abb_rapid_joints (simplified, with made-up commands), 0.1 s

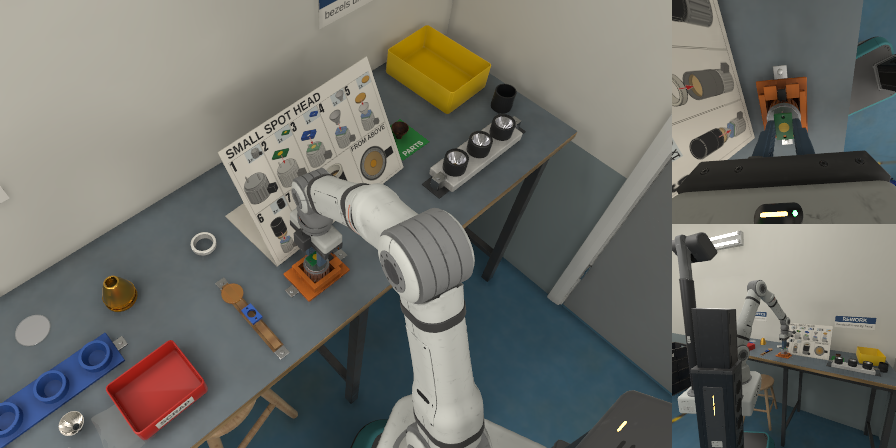R joints 35 18 113 1 48 77, 439 -267 77, 1 0 -100, -92 39 -1, 24. Torso joints 397. Base. Camera 134 287 1120, 24 -51 -83, -90 -43 1
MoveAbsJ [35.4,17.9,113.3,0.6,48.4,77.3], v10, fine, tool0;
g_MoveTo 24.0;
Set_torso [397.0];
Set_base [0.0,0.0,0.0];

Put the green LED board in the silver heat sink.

MoveAbsJ [35.2,18.4,113.4,0.4,47.9,77.8], v40, fine, tool0;
g_MoveTo 18.4;
Set_base [-0.2,0.0,0.0];
